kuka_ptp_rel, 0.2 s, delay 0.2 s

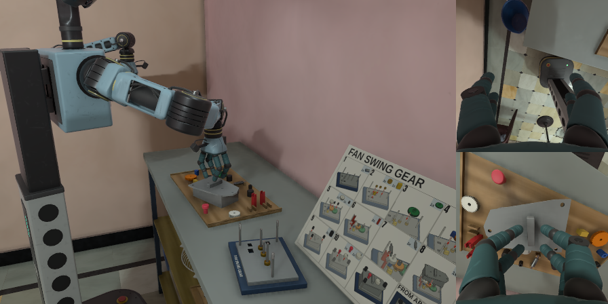R joints 56 69 -75 121 71 -82 -48, 384 -263 94, 0 0 -100, -18 98 0, 25, tips 19 -21 131, 19 21 131, -19 21 131, -19 -21 131. L joints 114 89 -96 129 -78 103 -48, 342 334 297, 0 0 -100, 0 -100 0, 112, tips 19 66 131, 19 -66 131, -19 -66 131, -19 66 131. Torso joints 744. Base. Camera -240 -1246 555, 54 78 -31, 82 -57 -1

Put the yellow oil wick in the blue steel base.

R: PTP_REL {A1 0.55, A2 -7.29, A3 -2.47, A4 -0.30, A5 -2.86, A6 -1.81, A7 10.24}
L: PTP_REL {A1 0.09, A2 -0.07, A3 0.08, A4 -0.07, A5 0.12, A6 0.13, A7 0.03}
SET_torso({t1 -0.9})
